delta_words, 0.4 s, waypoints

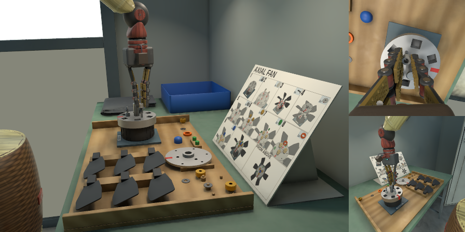R -122 230 1000, -1 100 -1, -90 -1 -44, 14. Base. Camera 387, -1 28 96, 100 3 0

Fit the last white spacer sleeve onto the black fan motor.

R down 12 tipaway 1 close 3 B500500500
